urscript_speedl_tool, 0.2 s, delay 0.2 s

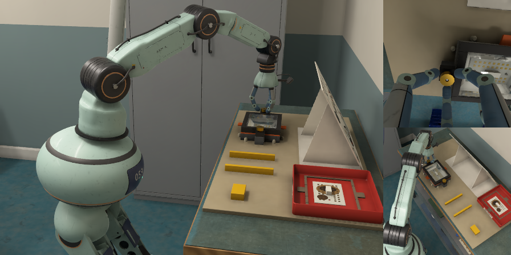R 293 540 1755, 0 100 0, -60 1 -80, 33, tips 0 -25 147, 20 12 146, -22 12 146. Base. Camera 617, 0 33 94, 100 -1 0

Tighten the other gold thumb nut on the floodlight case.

speedl(in_tool([0.000, 0.000, 0.000, 0.00, -0.01, -1.25]), a=5)
rq_move(188)
set_thumb([0.000, 0.000, 0.000])
set_index([0.000, 0.000, 0.000])
set_middle([0.000, 0.000, 0.000])
set_base([0.000, 0.000, 0.00])
